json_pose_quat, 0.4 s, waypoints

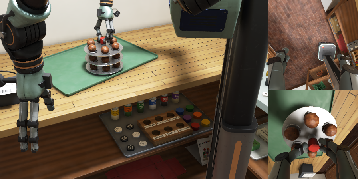R 425 -469 1016, 8 30 -95, -77 62 13, 30, tips 0 -24 145, 12 22 147, -12 24 146. L 418 365 1153, 0 0 -100, 0 -100 0, 126, tips 0 75 145, 12 -74 147, -12 -74 147. Base. Camera 143 951 1620, 8 -85 -52, -100 -9 -1
{"right": {"position": [0.425, -0.469, 1.016], "rotation": [0.102, -0.417, 0.895, 0.121], "gripper": 0.030, "thumb": [0.000, -0.024, 0.145], "index": [0.012, 0.022, 0.147], "middle": [-0.012, 0.024, 0.146]}, "left": {"position": [0.418, 0.365, 1.153], "rotation": [0.000, 1.000, 0.000, -0.001], "gripper": 0.126, "thumb": [0.000, 0.075, 0.145], "index": [0.012, -0.074, 0.147], "middle": [-0.012, -0.074, 0.147]}, "base": [0.000, 0.000, 0.000]}

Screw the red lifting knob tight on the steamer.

{"right": {"position": [0.427, -0.467, 1.016], "rotation": [0.076, -0.419, 0.900, 0.094], "gripper": 0.033, "thumb": [0.000, -0.025, 0.145], "index": [0.012, 0.024, 0.147], "middle": [-0.012, 0.025, 0.147]}, "left": {"position": [0.419, 0.366, 1.153], "rotation": [0.001, 1.000, 0.000, -0.001]}}
